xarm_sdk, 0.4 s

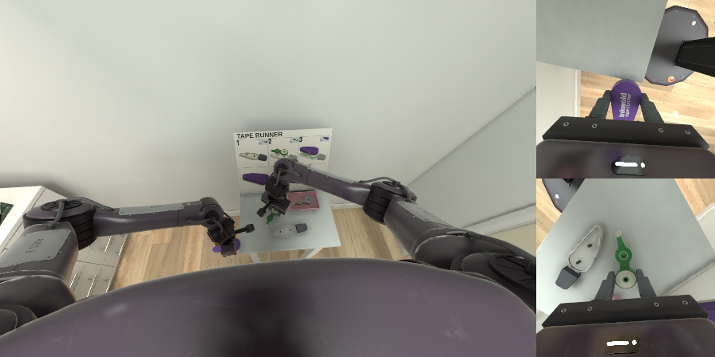R 422 -67 52, 0 1 -100, 64 77 0, 37. L 302 121 31, 0 0 -100, -100 -9 0, 52. Base. Head -6 57. Camera 125 -6 790, 53 -5 -84, -10 -99 0
right.set_servo_cartesian([422.2, -67.0, 52.4, 179.9, -0.4, 140.3])
right.set_gripper_position(287)
left.set_servo_cartesian([301.9, 121.3, 30.5, -179.9, 0.0, -84.6])
left.set_gripper_position(399)
base.move(0.0, 0.0, 0.0)
head.move(-5.8, 57.3)

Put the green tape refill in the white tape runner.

right.set_servo_cartesian([404.2, -77.5, 50.1, 180.3, -0.1, 105.4])
right.set_gripper_position(226)
left.set_servo_cartesian([311.3, 90.5, 52.6, -180.0, 0.0, -84.7])
left.set_gripper_position(297)
